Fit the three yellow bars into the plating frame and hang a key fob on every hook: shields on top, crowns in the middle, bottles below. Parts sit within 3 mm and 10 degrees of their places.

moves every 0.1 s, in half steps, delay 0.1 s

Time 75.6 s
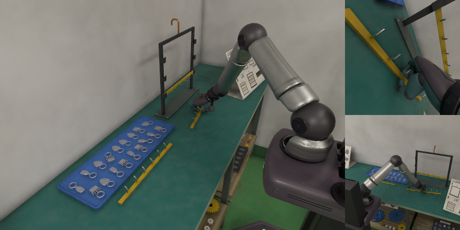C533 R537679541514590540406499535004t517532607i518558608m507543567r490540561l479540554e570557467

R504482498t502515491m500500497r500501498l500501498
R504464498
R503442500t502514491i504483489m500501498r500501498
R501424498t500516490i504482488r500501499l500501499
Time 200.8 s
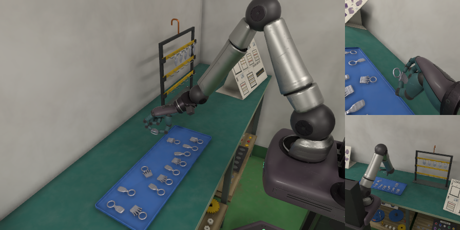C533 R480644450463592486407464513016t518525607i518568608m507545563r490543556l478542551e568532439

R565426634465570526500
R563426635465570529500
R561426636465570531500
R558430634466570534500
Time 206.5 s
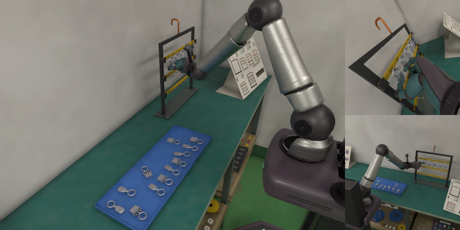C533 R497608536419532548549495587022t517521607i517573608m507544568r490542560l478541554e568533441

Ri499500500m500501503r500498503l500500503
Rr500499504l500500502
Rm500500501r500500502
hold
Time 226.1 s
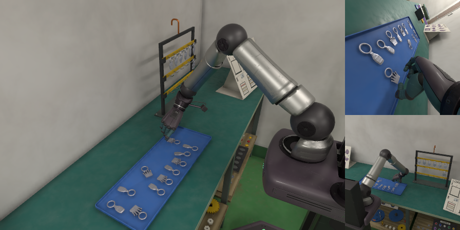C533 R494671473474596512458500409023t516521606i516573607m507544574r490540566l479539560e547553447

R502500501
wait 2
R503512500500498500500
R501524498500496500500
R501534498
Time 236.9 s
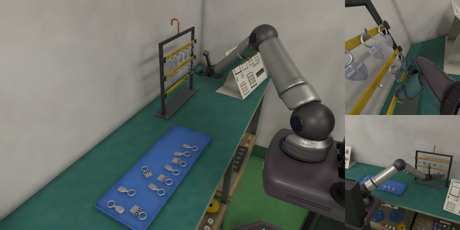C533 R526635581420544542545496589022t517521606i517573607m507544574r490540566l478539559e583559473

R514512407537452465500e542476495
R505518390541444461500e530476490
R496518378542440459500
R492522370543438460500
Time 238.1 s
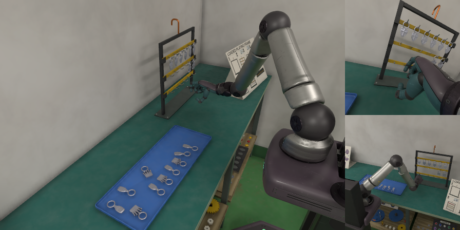C533 R523647522435575513444441558023t516521606i517573607m507544574r490540566l478539559e587547465

R462528344537438468500
R459528344538436471500
R459530344538434471500
R456530347538432471500
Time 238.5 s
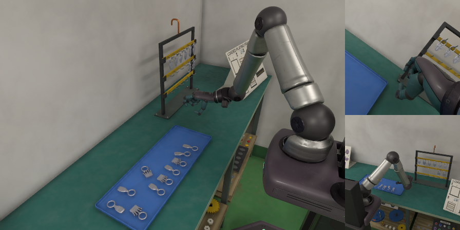C533 R518652497446583509419445521023t516521606i517573607m507544574r490540566l478539559e580543459

R455530349538430471500
R456530352536428470500
R456532357535428471500
R459532364535428471500
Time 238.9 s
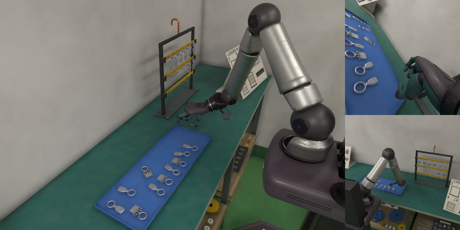C533 R510657472457590509411459477023t516521606i517573607m507544574r490540566l478539559e571539452

R460534375534426473500
R463534385532426475500
R466534403530430475500
R471534420526438477500
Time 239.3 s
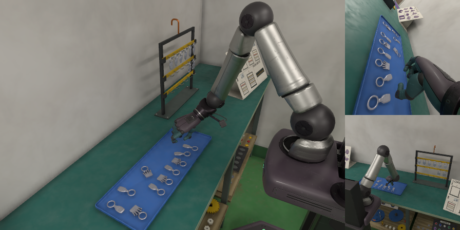C533 R504663451467594511425481437023t516521606i517573607m507544574r490540566l478539559e561537442

R480532441521452483500
R488532460514468488500
R494526478508482493500
R499516489
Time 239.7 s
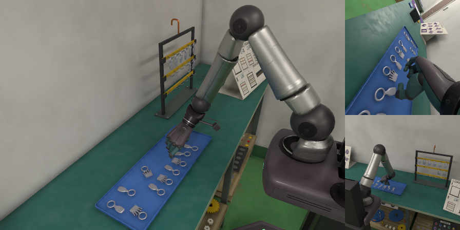C533 R500669440474595515446498416023t516521606i517573607m507544574r490540566l478539559e553539436

hold
hold
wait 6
R503500502
hold
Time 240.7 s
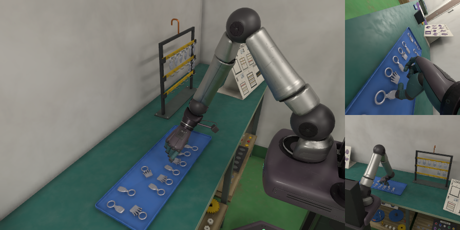C533 R499671438475596515449500414023t516521606i517573607m507544574r490540566l478539559e551540435

hold
hold
hold
R502512501500498500500
R502526501
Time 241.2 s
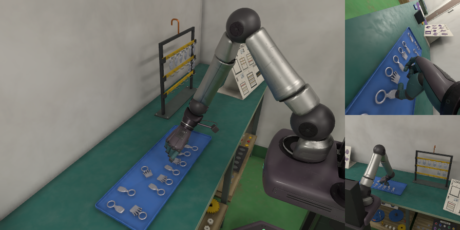C533 R500671439475596515449500414023t516521606i517573607m507544574r490540566l478539559e551540435

R500534500
R501534498
R503528500
R503520500
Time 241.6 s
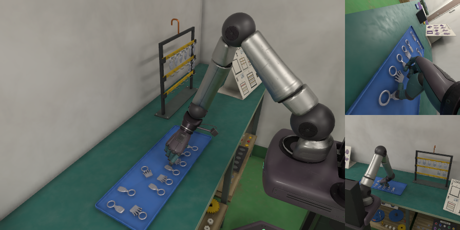C533 R499676439475596515450500413023t516521606i517573607m507544574r490540566l478539559e549544438

R503512500
hold
hold
Rt501505501i500496501
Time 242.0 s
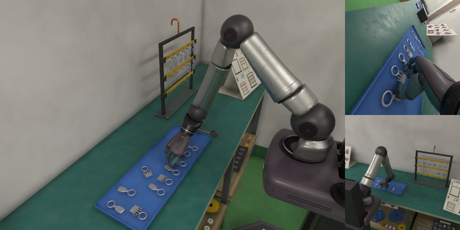C533 R500678439475596515450500413023t516521606i517573607m507544574r490540566l478539559e548545439

R502506501
Ri500495500
Ri501495500
Rt501502499
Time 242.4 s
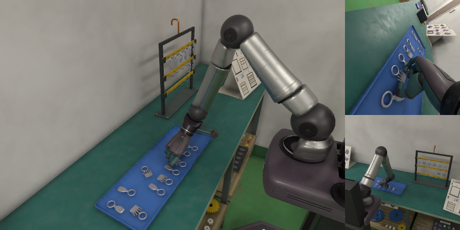C533 R500678438474596514450500413018t516524607i517570607m507544574r490540566l478539559e548546439

Rt501500499i500498500
R502506501t501505498i501494498m500500498r500500498l501501498
Rt502511496i502490496m500500497r500500497
Rt502512496i502489496m500500497l501501497
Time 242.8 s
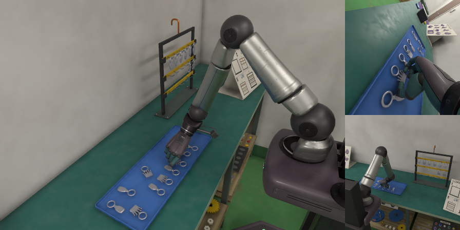C533 R499678439475596515450500413017t516524606i517568607m507544573r490540565l479539559e548546439

Rt502514496i502488496m500500497r500500497
Rm500500497r500500497l500500498
Rm500500497l500500498
Rm500500497r500500497l500500498
hold
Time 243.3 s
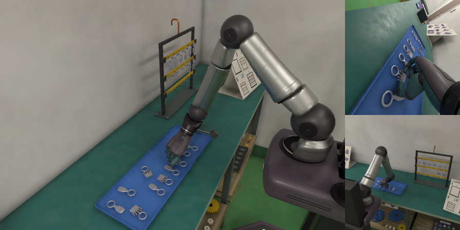C533 R500678439475596515450500413016t516525606i517568607m507544568r490540561l479540555e548546439

Ri502487495m500500497r500501497l500501498
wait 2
R504492505499504502500m500501498r500501498l500501498
R506476512495510504500e521486509
R510458530489526507500
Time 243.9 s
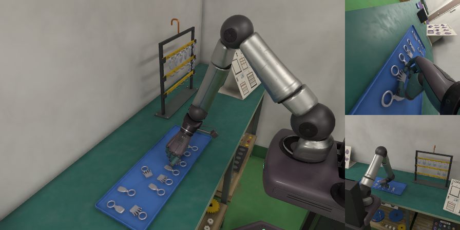C533 R500678439475596515450500413016t516525607i517568607m507544564r490541557l478541552e548545439

R517444546481544511500
R524440567473562515500
R529438583469572517500
R534440600465576519500
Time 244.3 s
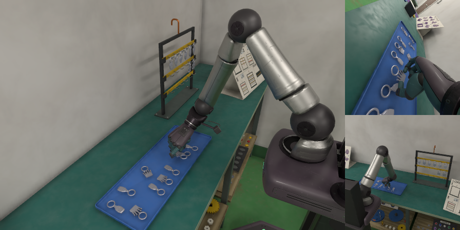C533 R501671445473596512434490426016t517525607i517567607m507545563r490542556l478542551e556541442

R537444609465578519500
R538446618466578521500
R540448622466578521500
R542448629464576523500
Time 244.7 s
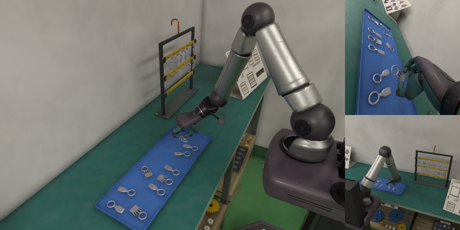C533 R507661462467594506411471465016t517525607i517567607m507545563r490542556l478542551e566538447

R543448634463576525500
R543448640462574526500
R545450644462574529500
R546452647462572529500
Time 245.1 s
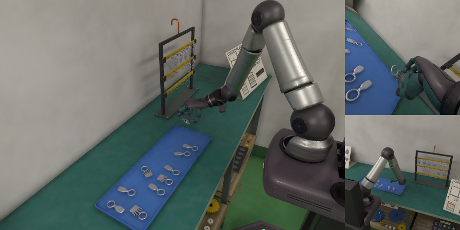C533 R513653483457590503411457512016t517525607i517567607m507545563r490542556l478542551e575538452

R544454648463572532500
R542454649463572532500
R540456647463572535500
R537458642463570537500
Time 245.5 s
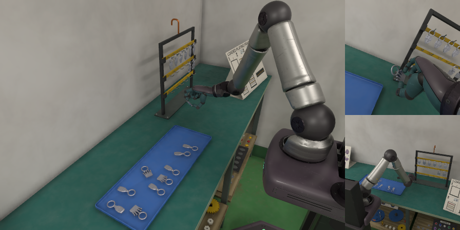C533 R519645508443582505433451555016t517525607i517567607m507545563r490542556l478542551e582539456

R535462638463570537500
R531464633464568540500
R526466629464568540500
R521468623464568543500
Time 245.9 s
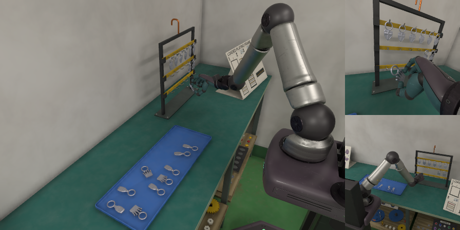C533 R525638532430571513471456585016t517525607i517567607m507545563r490542556l478542551e586541460

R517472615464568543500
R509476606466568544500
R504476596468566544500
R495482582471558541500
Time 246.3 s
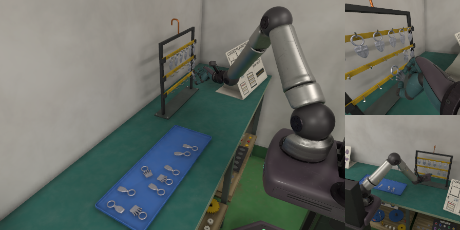C533 R528633552422556528515473595016t517525607i517567607m507545563r490542556l478542551e586544462

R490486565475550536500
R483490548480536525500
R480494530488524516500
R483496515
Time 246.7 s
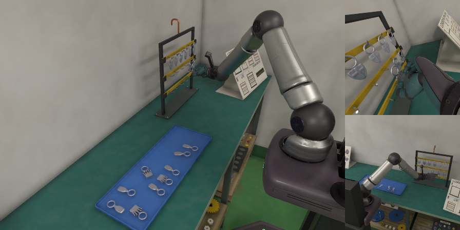C533 R527630566422545544546494588016t517525607i517567607m507545563r490542556l478542551e580547463

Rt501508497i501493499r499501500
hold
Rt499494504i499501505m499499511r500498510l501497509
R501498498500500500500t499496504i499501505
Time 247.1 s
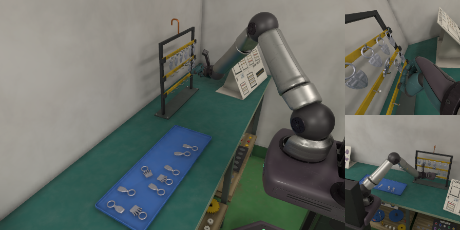C533 R525630568423544547551498586000t518540602i520554603m507545563r490542556l478542551e576548462

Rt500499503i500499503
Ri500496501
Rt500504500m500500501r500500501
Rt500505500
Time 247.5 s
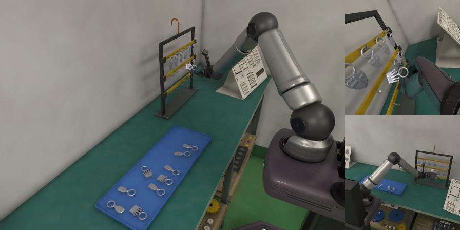C533 R525630568423544547551498586000t518537606i519553608m506543573r490540566l479539560e576548463

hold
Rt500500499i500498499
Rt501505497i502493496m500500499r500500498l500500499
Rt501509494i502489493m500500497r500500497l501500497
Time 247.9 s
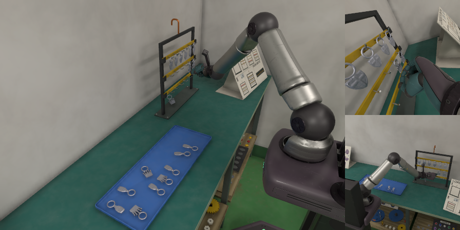C533 R525630568423544547551498586000t517540607i519552609m506543574r490540566l479539560e576548463

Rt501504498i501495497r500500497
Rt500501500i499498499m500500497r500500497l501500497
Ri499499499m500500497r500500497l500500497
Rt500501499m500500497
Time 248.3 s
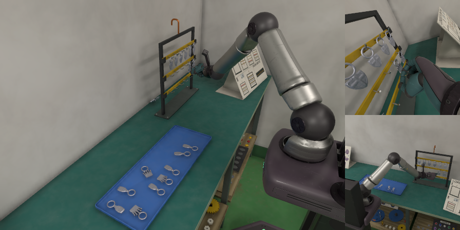C533 R525630568423544547551498586000t517540606i520551608m506543571r490540563l479539557e576548462

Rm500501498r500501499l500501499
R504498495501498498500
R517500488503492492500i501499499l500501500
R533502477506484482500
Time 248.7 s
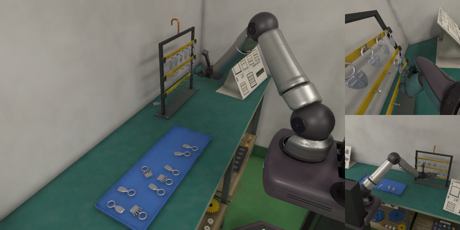C533 R525630568423544546551498586000t517540606i519551608m506544568r490541561l479540555e576548463

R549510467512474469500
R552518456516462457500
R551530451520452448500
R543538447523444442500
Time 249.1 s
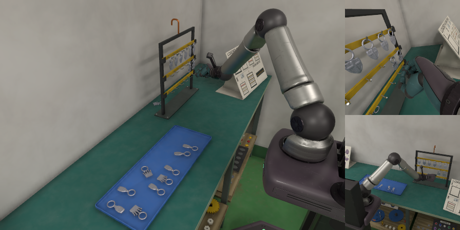C533 R532632563426555538535484592000t517540606i520551608m506544568r490541561l479540555e582545463

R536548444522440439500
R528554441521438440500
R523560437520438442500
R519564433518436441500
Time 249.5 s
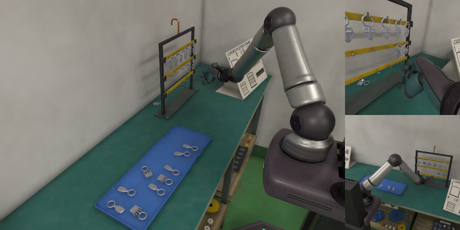C533 R538641553438575524495466594000t517540605i520551608m506544568r490541561l479540555e590544464

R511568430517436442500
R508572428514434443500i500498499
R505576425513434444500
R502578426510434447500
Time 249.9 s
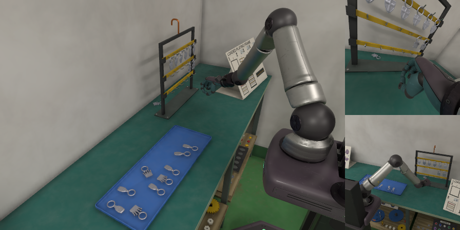C533 R541653542459590513451467581000t517540605i520551608m506544568r490541561l479540555e592545465

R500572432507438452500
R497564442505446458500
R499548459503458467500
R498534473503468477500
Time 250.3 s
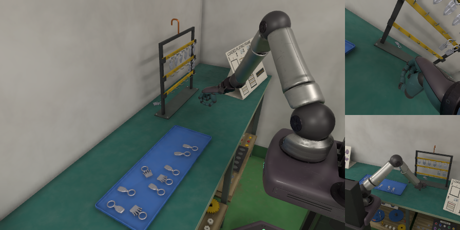C533 R542665531482598507420481558000t517540606i520551608m506544568r490541561l479540555e587548466

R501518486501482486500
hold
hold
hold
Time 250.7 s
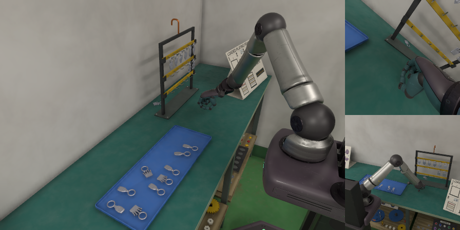C533 R542669529489599506413488549000t517540606i520551608m506544568r490541561l479540555e584549466

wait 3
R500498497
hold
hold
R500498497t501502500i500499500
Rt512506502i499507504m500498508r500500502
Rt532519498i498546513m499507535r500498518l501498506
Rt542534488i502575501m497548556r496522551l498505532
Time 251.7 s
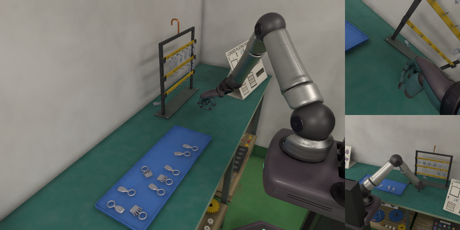C533 R542669529489599506413488549000t520541607i520553609m506543569r490541561l479540555e584549466

Rt533544476i506573486m498603529r491574552l488537548
Rt510545470i508542481m499595501r492603515l478577526
Rt495533476i505515488m501555480r496580484l483576498
Rt489517488i503507493l495542485
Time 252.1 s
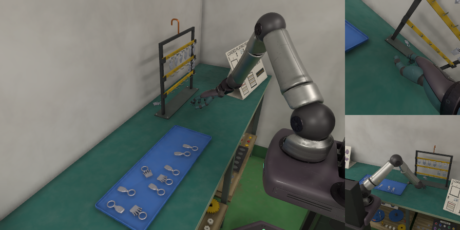C533 R541669529489599506413488549033t567587586i524635605m503634618r482609620l464576605e584549466

Rt493505497i501506494m500508492r501509491l501510492
R497498500t497501501m500506494r500503497l501504495
R485502503502498501500l500505495
R469508511504498501500i500501498
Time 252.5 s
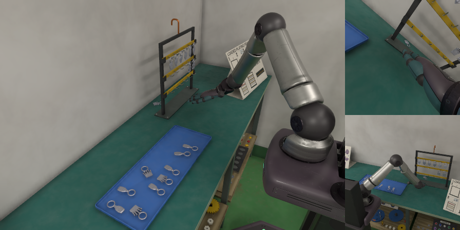C533 R541669529489599506413488549029t556604574i526644597m504652603r482644598l460619589e584549466

R447520522506498502500l500501499
R430530534506498502500t501500500i500500499
R416536543506498502500i500499501
R408536547t499500500
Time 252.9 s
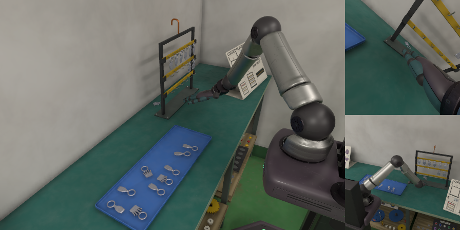C533 R534671532489599508413486547030t556604575i526644596m504654602r482645597l460623585e580553468

R406530549504500501500
R410524547
R420516542
R430512534
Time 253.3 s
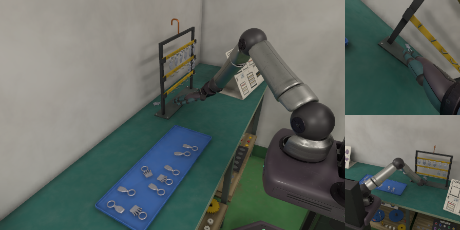C533 R519677540488599509413485547030t555604575i526643597m504654602r482645597l460623585e571564471

R445506528
R461504521
R476500512
hold
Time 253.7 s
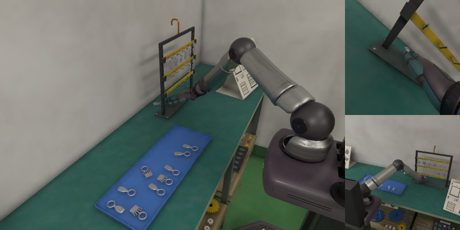C533 R509679546488599510413485547030t555604575i526643597m504654602r482645597l460623585e564571471

hold
R501498498
hold
hold
hold
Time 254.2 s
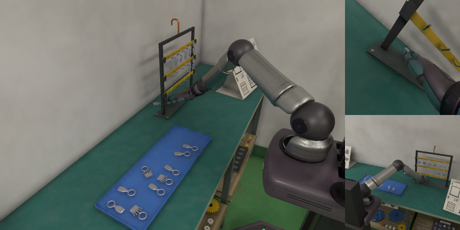C533 R508679547488599510413485547030t555604575i526643597m504654602r482645597l460623585e563572471

hold
R500498500
R492500507499498502500
R483504512497496500500
R475510516496496499500
R472514516494496498500
